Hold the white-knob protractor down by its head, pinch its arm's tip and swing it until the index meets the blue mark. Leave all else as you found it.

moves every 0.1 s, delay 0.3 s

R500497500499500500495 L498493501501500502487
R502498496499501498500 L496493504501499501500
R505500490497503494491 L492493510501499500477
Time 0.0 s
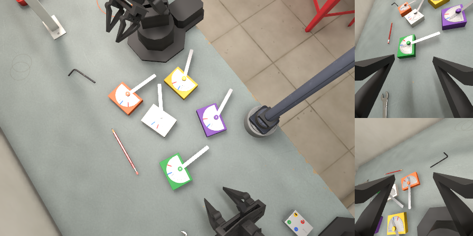C578 R454657343451556433445540573066 L525676234442561554581536547066

R514506479495507484500 L486494521502497498500
R524513466493512472494 L479495534502497496482
R532519458492517461500 L474497543502496494500
R537523455492520455496 L471497547502496494483
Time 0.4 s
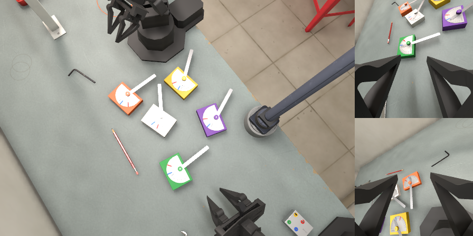C578 R455657341452556433448544573056 L524676235442561553581534548041

R540525456494522453500 L470497548502496495500
R538524459496524452495 L470496548501496495482
R532522463498528451500 L469496547501496495500
R527519466499532450500 L469496548501496495500
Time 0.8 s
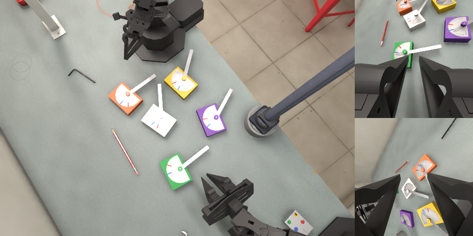C578 R464663329466568435489565575046 L518677248445565552580524555014

R521518471502535450500 L470498548501496496500
R517518477505536451500 L471499549501496495500
R513518484509538452500 L472501549501496495500
R510518491512539453500 L473503549501496495500
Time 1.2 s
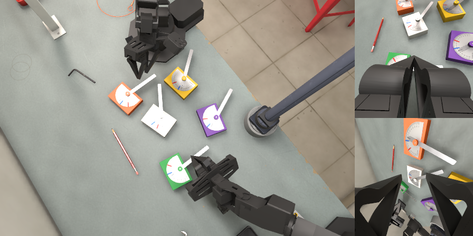C578 R475673318488581443547555569041 L509679262448569550577514562000

R509517498514538456500 L474505545501496495500
R508516504516536460500 L476507540501496496500
R507512506514529468500 L480506531501497497500
R506508507511521477500 L485503522501498499500
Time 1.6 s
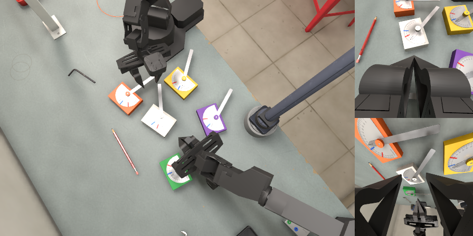C578 R479680315509588452587517547041 L501682275451573548574506567000

R505505505507513486500 L490497514501499500500
hold
L496490506
hold
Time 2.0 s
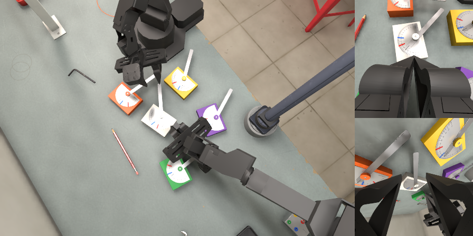C578 R481685317529588461596474511041 L495688286454576546571501570000

R500500500500501499495
L496491508
R501502499501501499495 L492493514
R501504498 L490496519
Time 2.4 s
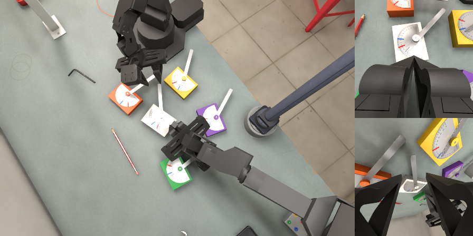C578 R482686318530587462595470508041 L494688287454576546571501570000

R502506497501500499495 L489498521
R502507496 L491498518
R502507496 L493499512
R502507496500500500500 L495498507
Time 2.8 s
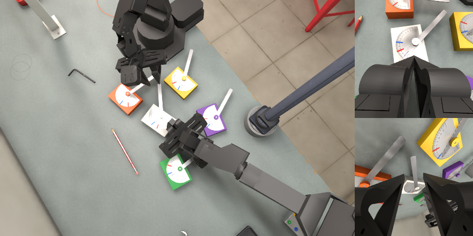C578 R482687318531588463595469507028 L492690290454576545571501571000

R501507496 L496497504
R501507496500501500500 L495496502
R501506496500501499497 L495499498501500502500
R501504496 L494501494500500501500
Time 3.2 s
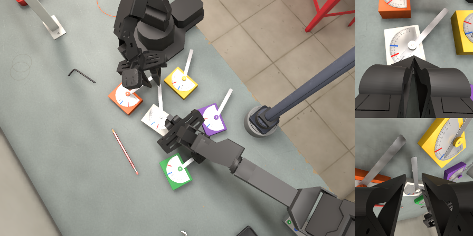C578 R482689317531588463595469507027 L491693293454576545571501570000

R501503497500500500500 L492503488
R501502498500500500500 L492506485499499499500
R501501498 L492510483
L493511483499498498500
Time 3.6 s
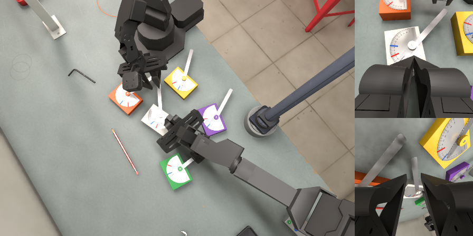C578 R482691316531588464595468506024 L491693293453575546572501570000

L493512483
hold
hold
R502503498500499500500
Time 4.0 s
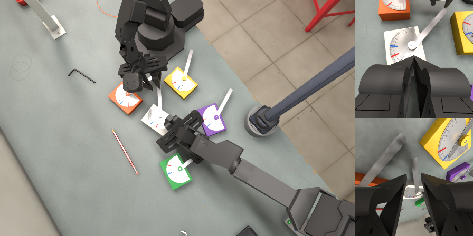C578 R482692316531588464595469506024 L491693293454575547572501569000

R504506497501499501500
R506510497501498502500
R507512497502498502500
R506512497502498502500
R505511496502498501500
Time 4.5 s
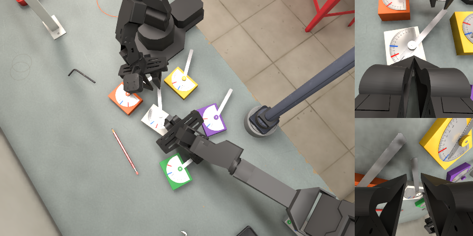C578 R483692316531588465595469506024 L491693293454575548572501569000

hold
hold
hold
R500499497499500500497
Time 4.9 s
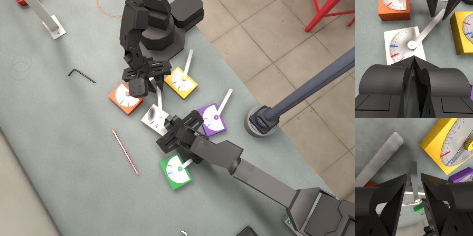C578 R485696315530590468595470508024 L491693293454575548573501569000

hold
R500499497499500500497
hold
R500499498499500501497
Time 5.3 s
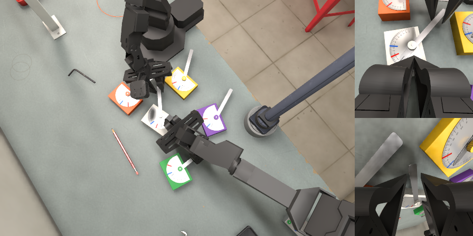C578 R485697315531590469595470508022 L491693293454575548573501569000

hold
R500499498499500500497
hold
R500499498499500500497
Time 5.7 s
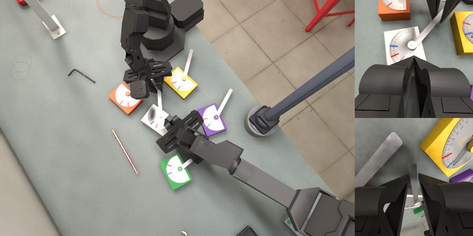C578 R485697315531590469595470508016 L491693293454575548573501569000

hold
hold
hold
L494504486498497499500
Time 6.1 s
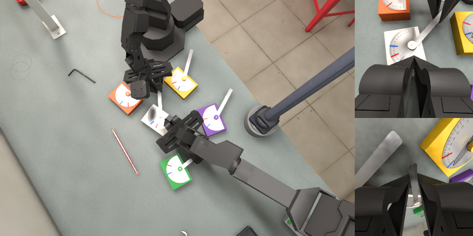C578 R485697315531590469595471508011 L491693293454575548573501569000

R499498497 L494496488499497500500
R499498495 L494492490
R499498493 L494489491500499501500
R498497491 L494488491500499501500
R498496489 L494489491
L496495491500499500500
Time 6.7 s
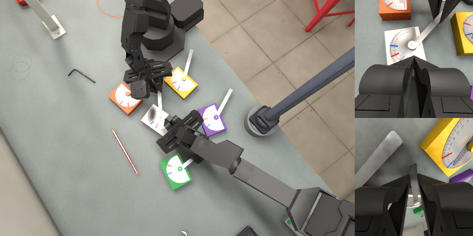C578 R485698315531590469595470508011 L491693293454575547572501570000

L498502492499499500500
L501507494499499499500
L502510493498499499500
L502511493
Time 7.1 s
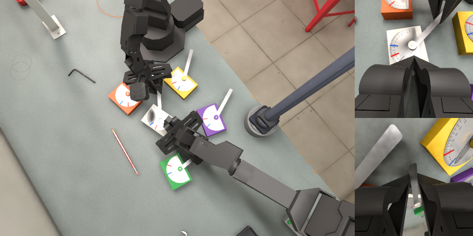C578 R485698314531590469595470507011 L490693292454575547572501570000

hold
hold
R502496495499503501500
R504496496500507501500
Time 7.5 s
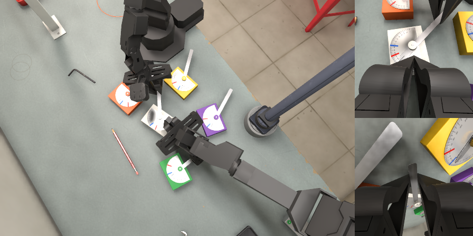C578 R485698313531590469595470508011 L490693292453575547571501570000

R509495496501512501500
R512495496502516501500
R514495494502518501500
R514495492502518501500
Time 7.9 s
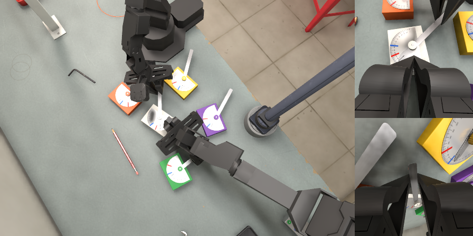C578 R486698313530591470595470504011 L490693292453575547571501570000

R514495490502518500500
R514495489502518500500
R515494487502518499500
R515495487502518499500
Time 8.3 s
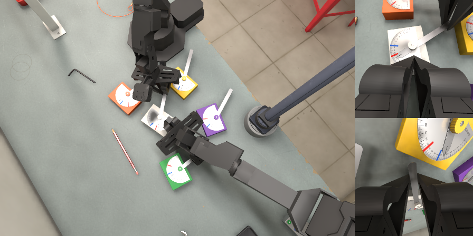C578 R490698313523593470593470479011 L490693292453575547571501570000

R515495486502518499500
R515496486502518499500
R515496485502518498500
R515497485502517497500
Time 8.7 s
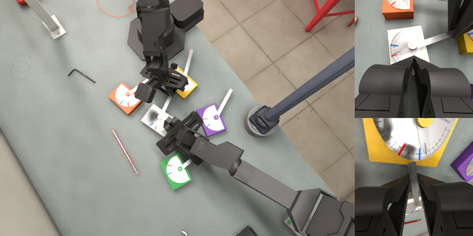C578 R495697311517594470585470456011 L490693292453575547571501570000

R515498484501517497500
R514498484501517497500
R512497485500514497500
R509497488500509498500
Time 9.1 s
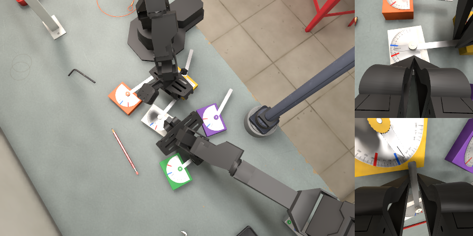C578 R499698308513595472572471436011 L490693292453575547571501570000

R506497491
R504497493499502499500
hold
hold
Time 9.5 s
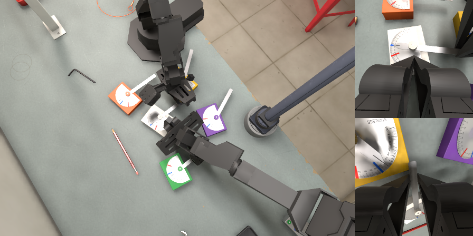C578 R502698306511595472560471426011 L490693292453575547571501570000

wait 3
R502496497499498499500
R501496498499495499500
R500496499499494499500
R499496499499494500500
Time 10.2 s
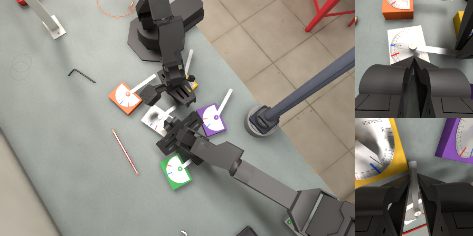C578 R502698305511595472559471424011 L490693292453575547571501570000

R499496499
hold
hold
hold
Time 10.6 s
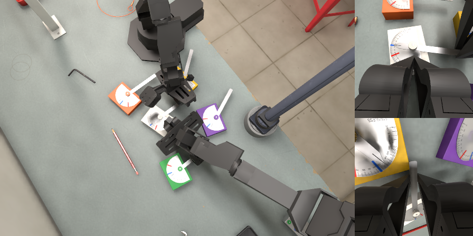C578 R502698305513595473562471427011 L490693292453575547571501570000

R500497499
hold
hold
R501497497
hold
hold
hold
R501497497499500500503
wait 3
R501497497499500499508
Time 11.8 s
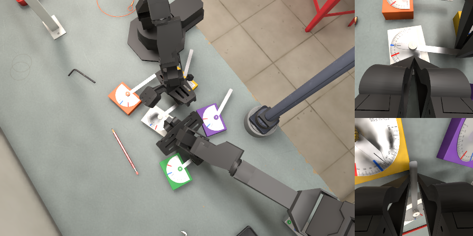C578 R502698305513595473564471428014 L490693292453575547571501570000

hold
hold
hold
hold
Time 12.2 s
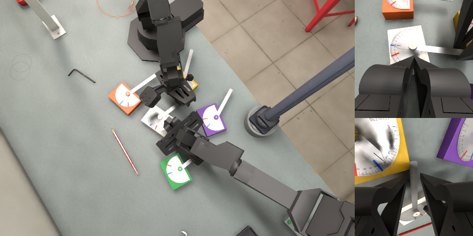C578 R502698305513595473563471428022 L490693292453575547571501570000

hold
R499493499498499500500 L500507496
R498488500 L498502498499500499500
R496480502 L497495501
R494473503498499500514 L495485503500500500500
R492468503 L496472503501500501500
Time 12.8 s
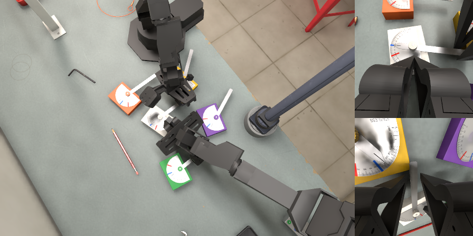C578 R502698306513595473563471428022 L490693292453575546571501570000

R491465501498500500524 L497457502501500502523
R490464501 L500444498
R490464501498500499519 L503431493503500504540
R489464502 L508425486504500505534
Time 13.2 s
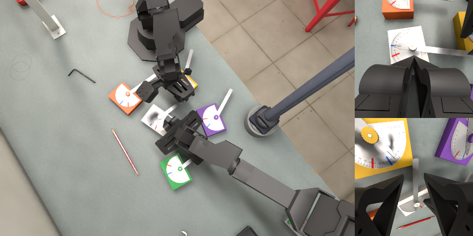C578 R500691308513596474564472429039 L490692292455577545571501570000

R490466502497500499507 L512431479504499505540
R492472501 L513448475503499504536
R494478500 L512460478
L507468485
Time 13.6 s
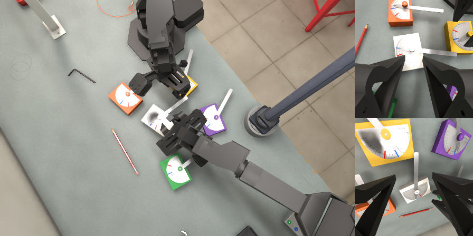C578 R497682310513596474564472429065 L493681289455577545572500570035

hold
R500491496
hold
hold
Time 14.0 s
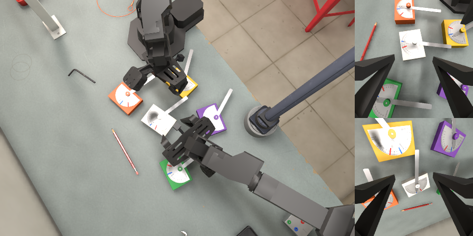C578 R495677311513596474564471429066 L497676283455577545571500570066

L498472500
hold
hold
hold
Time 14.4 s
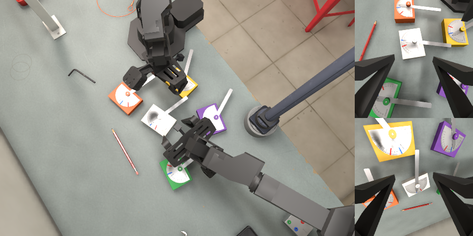C578 R495677312513596474564471429066 L497676282456578545571500570066

hold
hold
hold
hold
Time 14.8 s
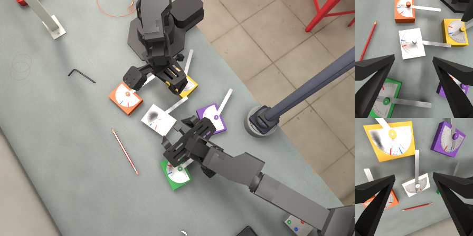C578 R495677311513596474564471429066 L497676282456578545571500570066

hold
hold
hold
hold
hold
hold
hold
hold
hold
hold
hold
hold
hold
hold
hold
hold
hold
hold
hold
hold
hold
hold
hold
hold
hold
hold
hold
hold
hold
hold
hold
hold
hold
hold
hold
hold
hold
hold
hold
hold
hold
hold
hold
hold
hold
R500494496498500500500
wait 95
done
